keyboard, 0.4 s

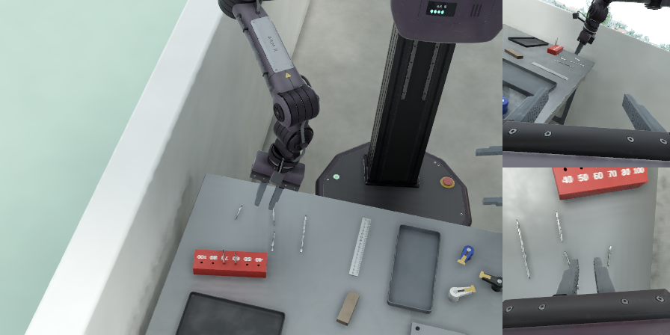R 41 1372 1024, -26 95 -17, -96 -24 18, 22. L 535 1326 1062, -99 11 3, 0 -25 97, 110. Camera 1437, 1 77 63, 100 -1 0

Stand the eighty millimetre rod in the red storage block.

R> d13 f8 w13 i14 q5 l8
